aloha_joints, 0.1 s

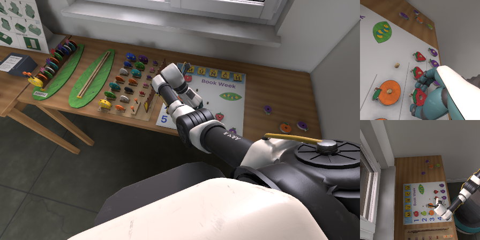R joints 39 -6 37 -25 -108 146, 467 -255 791, 0 0 -100, -79 -61 0, 34, tips 15 21 124, 24 70 125, 6 71 125, -10 43 56, -22 42 51. Torso joints 411. Base. Camera 58 -26 1497, 46 -18 -87, -36 -93 0
[0.686, -0.105, 0.654, -0.440, -1.877, 2.556, 0.36, 0.015, 0.021, 0.124, 0.024, 0.070, 0.125, 0.006, 0.071, 0.125, -0.010, 0.043, 0.056, -0.022, 0.042, 0.051, 0.411, 0.000, 0.000, 0.000]

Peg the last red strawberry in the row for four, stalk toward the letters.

[0.697, -0.102, 0.609, -0.426, -1.843, 2.568, 0.20, 0.015, 0.027, 0.124, 0.024, 0.068, 0.125, 0.006, 0.068, 0.125, -0.010, 0.043, 0.056, -0.021, 0.041, 0.051, 0.411, 0.000, 0.000, 0.000]
